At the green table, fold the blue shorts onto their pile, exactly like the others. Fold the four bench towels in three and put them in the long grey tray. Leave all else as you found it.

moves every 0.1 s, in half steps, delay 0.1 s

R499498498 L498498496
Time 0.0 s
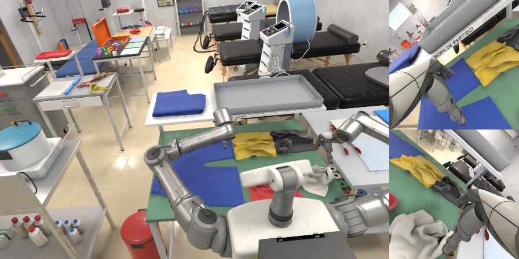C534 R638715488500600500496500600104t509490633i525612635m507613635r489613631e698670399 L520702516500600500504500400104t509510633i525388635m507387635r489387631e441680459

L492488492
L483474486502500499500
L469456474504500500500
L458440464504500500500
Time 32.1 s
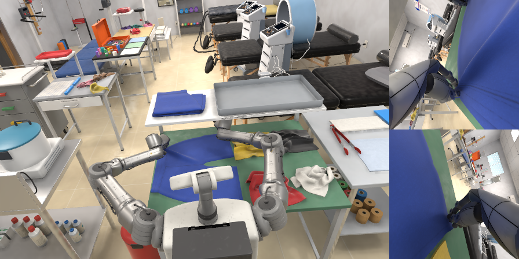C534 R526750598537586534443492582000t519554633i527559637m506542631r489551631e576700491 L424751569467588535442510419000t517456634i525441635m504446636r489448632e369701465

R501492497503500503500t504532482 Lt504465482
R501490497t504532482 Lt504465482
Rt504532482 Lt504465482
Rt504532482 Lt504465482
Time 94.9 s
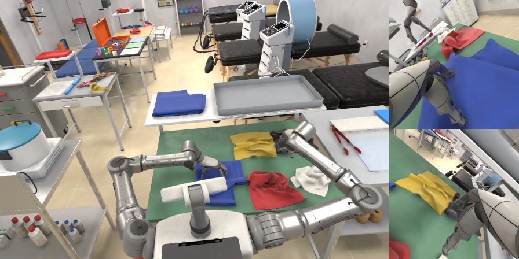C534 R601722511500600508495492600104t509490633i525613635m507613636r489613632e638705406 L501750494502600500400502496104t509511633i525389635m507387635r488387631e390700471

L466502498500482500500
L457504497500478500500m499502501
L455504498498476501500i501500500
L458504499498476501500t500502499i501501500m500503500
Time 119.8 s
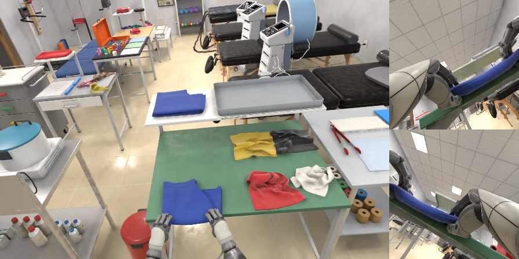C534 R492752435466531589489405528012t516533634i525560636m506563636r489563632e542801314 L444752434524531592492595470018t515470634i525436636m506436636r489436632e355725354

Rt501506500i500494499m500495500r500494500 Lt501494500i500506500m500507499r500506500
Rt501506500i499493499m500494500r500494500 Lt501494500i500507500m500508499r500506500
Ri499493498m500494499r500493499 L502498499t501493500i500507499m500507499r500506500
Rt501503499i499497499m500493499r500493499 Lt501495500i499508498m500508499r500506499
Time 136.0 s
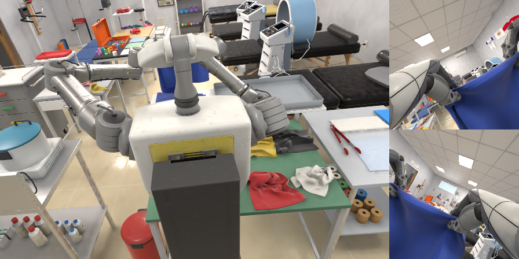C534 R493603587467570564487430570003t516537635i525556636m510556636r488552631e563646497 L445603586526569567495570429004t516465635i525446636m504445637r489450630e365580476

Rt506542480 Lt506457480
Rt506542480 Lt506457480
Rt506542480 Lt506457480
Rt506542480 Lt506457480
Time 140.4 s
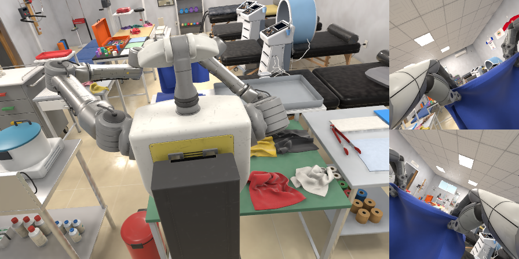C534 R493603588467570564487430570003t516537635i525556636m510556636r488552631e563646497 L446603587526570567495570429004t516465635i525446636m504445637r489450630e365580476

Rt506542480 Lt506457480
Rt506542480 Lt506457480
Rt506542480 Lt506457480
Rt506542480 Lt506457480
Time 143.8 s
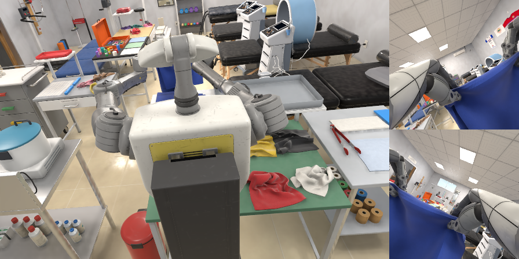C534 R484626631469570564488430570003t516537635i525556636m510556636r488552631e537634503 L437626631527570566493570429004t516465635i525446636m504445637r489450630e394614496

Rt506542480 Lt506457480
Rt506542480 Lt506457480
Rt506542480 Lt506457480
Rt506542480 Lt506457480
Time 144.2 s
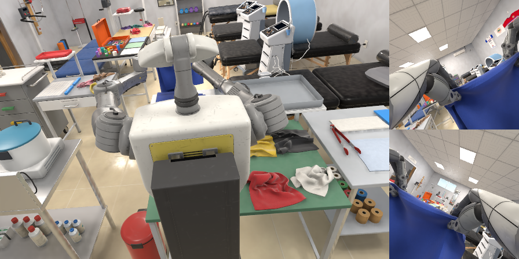C534 R484626631469570564488430570003t516537635i525556636m510556636r488552631e537634503 L437626631527570566493570429004t516465635i525446636m504445637r489450630e394614496

Rt506542480 Lt506457480
R504496494t506542480 L501494493t506457480
Rt506542480 Lt506457480
Rt506542480 L501494493t506457480
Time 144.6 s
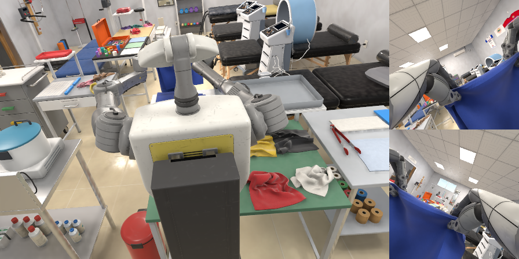C534 R484626631469570564488430570003t516537635i525556636m510556636r488552631e538635503 L437626631527570566493570429004t516465635i525446636m504445637r489450630e394614496

Rt506542480 Lt506457480
Rt506542480 Lt506457480
Rt506542480 Lt506457480
Rt506542480 Lt506457480
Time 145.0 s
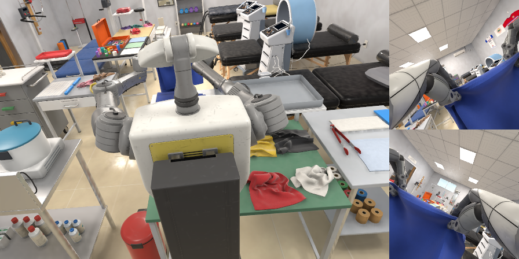C534 R484626631469570564488430570003t516537635i525556636m510556636r488552631e538635503 L437626631527570566493570429004t516465635i525446636m504445637r489450630e393613496

Rt506542480 Lt506457480
Rt506542480 Lt506457480
Rt506542480 Lt506457480
Rt506542480 Lt506457480
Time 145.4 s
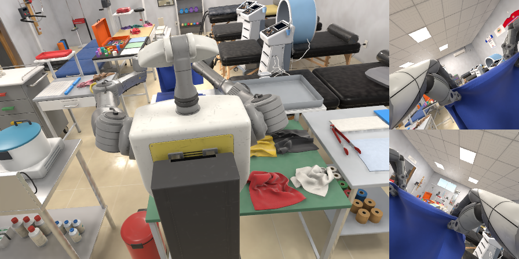C534 R484626631469570564488430570003t516537635i525556636m510556636r488552631e538635503 L437626631527570566493570429004t516465635i525446636m504445637r489450630e393613496

Rt506542480 Lt506457480
Rt506542480 Lt506457480
Rt506542480 Lt506457480
Rt506542480 Lt506457480
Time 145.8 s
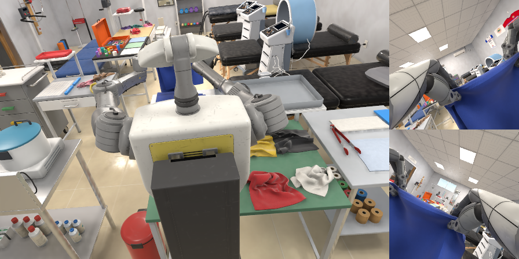C534 R484626631469570564488430570003t516537635i525556636m510556636r488552631e538635503 L437626631527570566493570429004t516465635i525446636m504445637r489450630e393613496

Rt506542480 Lt506457480
Rt506542480 Lt506457480
Rt506542480 Lt506457480
Rt506542480 Lt506457480
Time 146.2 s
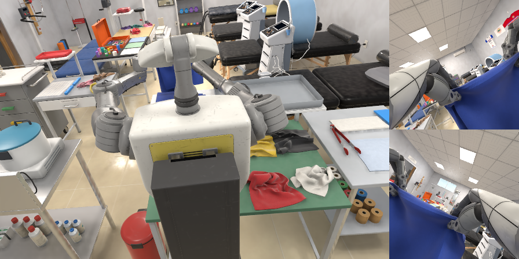C534 R484626631469570564488430570003t516537635i525556636m510556636r488552631e538635503 L437626631527570566493570429004t516465635i525446636m504445637r489450630e393613496

Rt506542480 Lt506457480
Rt506542480 Lt506457480
Rt506542480 Lt506457480
Rt506542480 Lt506457480
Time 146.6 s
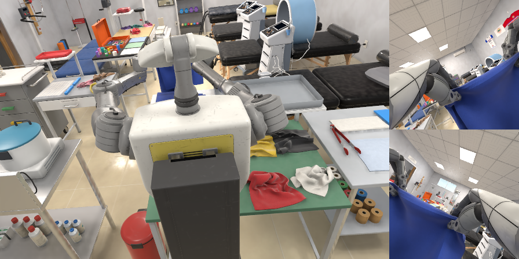C534 R484626631469570564488430570003t516537635i525556636m510556636r488552631e538635503 L437626631527570566493570429004t516465635i525446636m504445637r489450630e393613496

Rt506542480 Lt506457480
Rt506542480 Lt506457480
Rt506542480 Lt506457480
Rt506542480 Lt506457480
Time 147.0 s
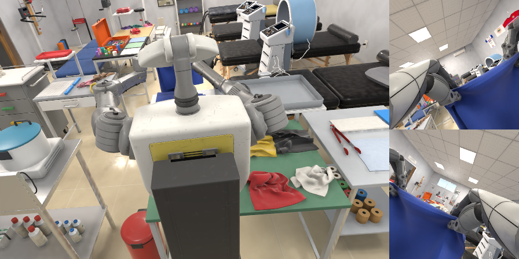C534 R484626631469570564488430570003t516537635i525556636m510556636r488552631e538635503 L437626631527570566493570429004t516465635i525446636m504445637r489450630e393613496

Rt506542480 Lt506457480
Rt506542480 Lt506457480
Rt506542480 Lt506457480
R501498488t506542480 L503498488t506457480
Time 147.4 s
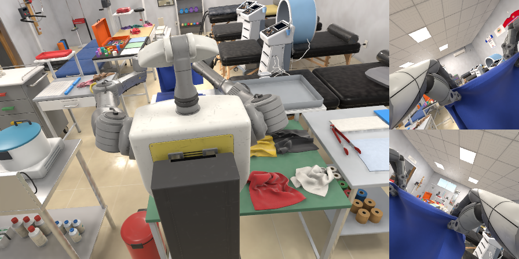C534 R484626631469570564488430570003t516537635i525556636m510556636r488552631e538635503 L437626631527570566493570429004t516465635i525446636m504445637r489450630e393613496

R502502479t506542480e508508499 L504500479t506457480
R503506468498500501500t506542480e516520493 L503506468497500499500t506457480
R505510456t506542480e520530491 L503510457t506457480
R505514452496500500500t506542480 L503512453496500500500t506457480
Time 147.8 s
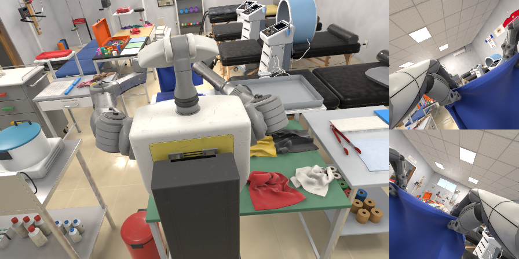C534 R484627627469570564489431571003t516537635i525556636m510556636r488552631e542640501 L437627627527570566493570429004t516465635i525446636m504445637r489450630e386613493

R504516455t506542480 L503516453t506457480e469488485
R503516457497500499500t506542480 L504518455496502500500t506457480e473490488
R503520457497500499500t506542480 L503520457t506457480e476504486
R502522460496498500500t506542480 L502522460t506457480e479508487
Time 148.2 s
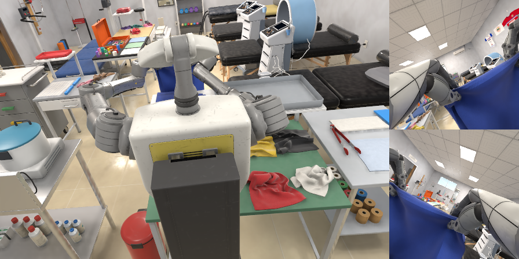C534 R485632617469572563489432572003t516537635i525556636m510556636r488552631e546649498 L437631617528572564493568427004t516465635i525446636m504445637r489450630e378612489

R502522460t506542480 L502520460498500501500t506457480e481510487
R504526459t506542480 L504526459496500502500t506457480e484516488
R504524459498500501500t506542480 L506524460t506457480
R504528461t506542480 L504526459497500499500t506457480
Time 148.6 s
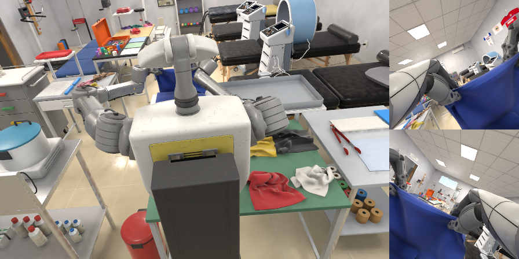C534 R485637609469573561488433573003t516537635i525556636m510556636r488552631e549656493 L437637610527573563493567426004t516465635i525446636m504445637r489450630e372614485

R503526462497500499500t506542480 L502526460497500499500t506457480
R503526462t506542480 L503524462t506457480
R504524459t506542480 L503524462t506457480
R504524459t506542480 L504524459t506457480
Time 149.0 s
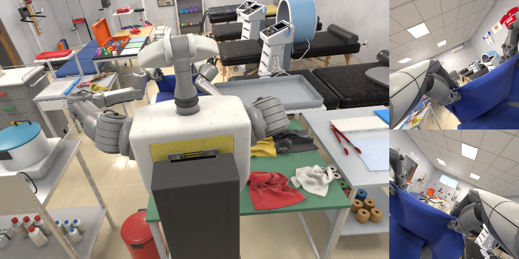C534 R485643602469574560488434574003t516537635i525556636m510556636r488552631e551663488 L438643602528573562493566425004t516465635i525446636m504445637r489450630e368617481

R504524459503500501500t506542480 L503524457t506457480
R504524459t506542480 L503524457503500501500t506457480e486520482
R504524459t506542480 L505522458t506457480
R503520463502500499500t506542480 L503520463503500501500t506457480
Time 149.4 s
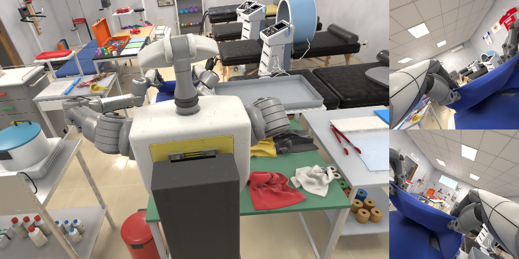C534 R485649593469573561489433573003t516537635i525556636m510556636r488552631e553671482 L438648593527573563493567426004t516465635i525446636m504446637r489450630e364621476

R503514472t506542480 L503512472t506457480
R503508483t506542480 L503508483502502499500t506457480
R503500492t506542480 L503502492t506457480
Rt506542480 Lt506457480
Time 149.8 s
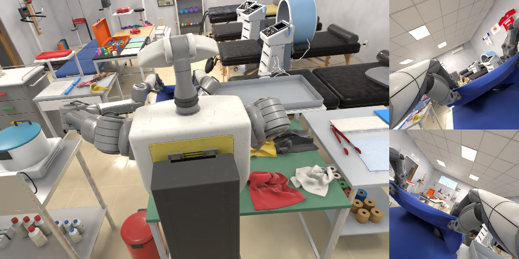C534 R486652589469572562489432573003t516537635i525556636m510556636r488552631e553674479 L438652589528572564492568427004t516465635i525446636m504446637r489450630e362624474

Rt506542480 Lt506457480
Rt506542480 Lt506457480
Rt506542480 Lt506457480
Rt506542480 Lt506457480
R501498497t506542480 L502498499t506457480
Rt506542480 Lt506457480
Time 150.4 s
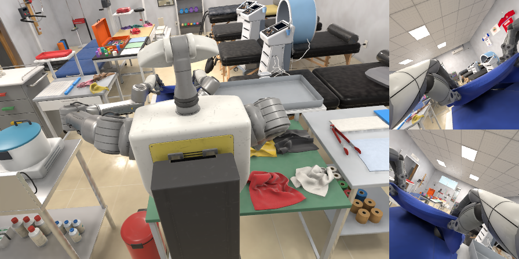C534 R485652589469572562488433573003t516537635i525556636m510556636r488552631e553674479 L438651589528572564492568427004t516465635i525446636m504446637r489450630e362624474

Rt506542480 Lt506457480
Rt506542480 Lt506457480
Rt506542480 Lt506457480
Rt506542480 Lt506457480
Rt506542480 Lt506457480
R503500492t506542480 L502500490t506457480
R503506483503498501500t506542480 L503504483t506457480
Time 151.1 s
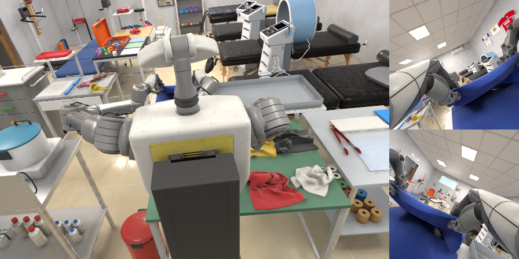C534 R485652589469572562488433573003t516537635i525556636m510556636r488552631e553674478 L438652589528572564492568427004t516465635i525446636m504446637r489450630e362625474

R504510474t506542480 L504510474503500501500t506457480
R504514470504500500500t506542480e506518480 L503514468t506457480
R502514466t506542480 L502516466504500500500t506457480
R502516466503500501500t506542480 L503514468t506457480
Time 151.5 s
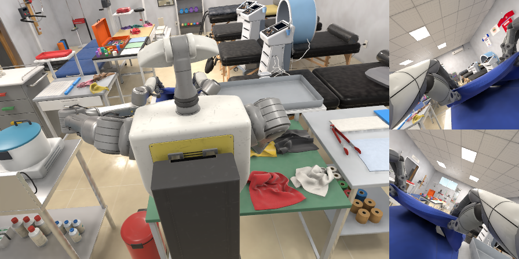C534 R486655584469571564488431571003t516537635i525556636m510556636r488552631e555679474 L438654584528571565492569428004t516465635i525446636m504446637r489450630e360628471

R503514468503500501500t506542480 L503514468503500501500t506457480
R503516468504500500500t506542480 L503514468503500501500t506457480e494516487
R502516466t506542480 L505514467504500500500t506457480e493518485
R503514468504500500500t506542480 L502516466504500500500t506457480e495522485
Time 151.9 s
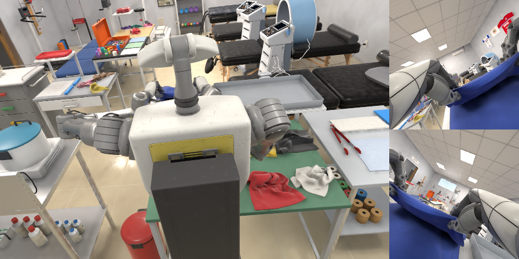C534 R486658578469569565489429569003t516537635i525556636m510556636r488552631e555684467 L438658578527569567492571430003t516465635i525446636m504446637r489450630e358632467

R503514468504500500500t506542480 L503514468504500500500t506457480e495522485
R503516468504500500500t506542480 L503514468504500500500t506457480e495520485
R503516468504500500500t506542480 L503514468504500500500t506457480
R503514468504500500500t506542480 L501514469504500498500t506457480
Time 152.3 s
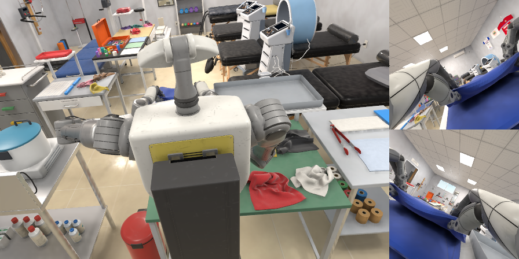C534 R486662571469567568489427567003t516537635i525556636m510556636r488552631e555688460 L438662571527567569492573432003t516465635i525446636m504446637r489450630e356636463

R504512474t506542480e509510481 L504512474504500498500t506457480
R503508481503500501500t506542480e515502493 L504508480t506457480
Rt506542480e511500500 Lt506457480
Rt506542480 Lt506457480
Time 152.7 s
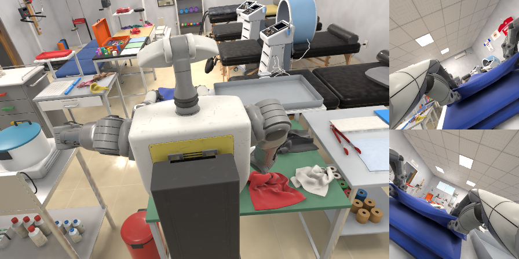C534 R486664567469565569489425565003t516537635i525556636m510556636r488552631e557690457 L439664567527565571493575434003t516465635i525446636m504446637r489450630e355639460

R503496497500498500500t506542480 Lt506457480
Rt506542480 Lt506457480
Rt506542480 Lt506457480
Rt506542480 Lt506457480
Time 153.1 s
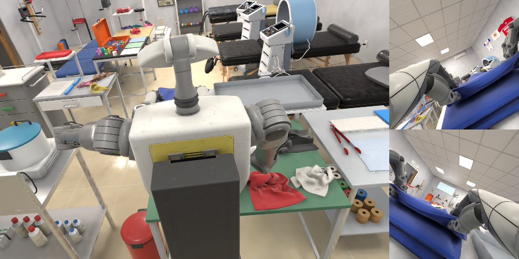C534 R486664567468565569489425565003t516537635i525556636m510556636r488552631e557690457 L439664567527565571493575434003t516465635i525446636m504446637r489450630e355639460

Rt506542480 Lt506457480
Rt506542480 Lt506457480
Rt506542480 Lt506457480
Rt506542480 Lt506457480
R502498495t506542480 L502498495t506457480
R500500491t506542480 L500498491t506457480
R499502487t506542480 L498500486t506457480
R497502484t506542480 L498500481t506457480
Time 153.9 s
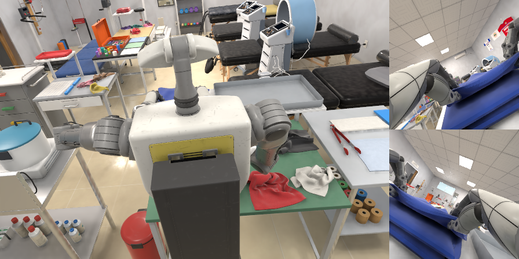C534 R486665566468565569489425565003t516537635i525556636m510556636r488552631e557690456 L438664566527565571493575434003t516465635i525446636m504446637r489450630e355639460

R496500482t506542480 L498502481t506457480
R497502479t506542480 L498502481t506457480
R498502481t506542480 L499502483t506457480
R498502486t506542480 L500500485t506457480
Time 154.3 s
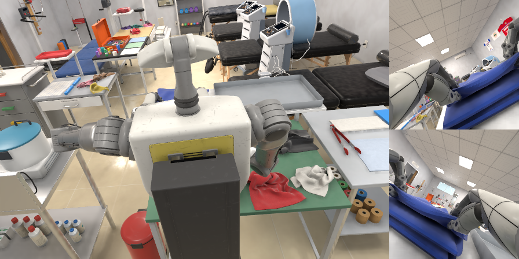C534 R485665563468565569489425565003t516537635i525556636m510556636r488552631e556692453 L437665563527565571493575434003t516465635i525446636m504446637r489450631e353640457

Rt506542480 L500500489t506457480
Rt506542480 Lt506457480
R503498497t506542480 Lt506457480
Rt506542480 Lt506457480
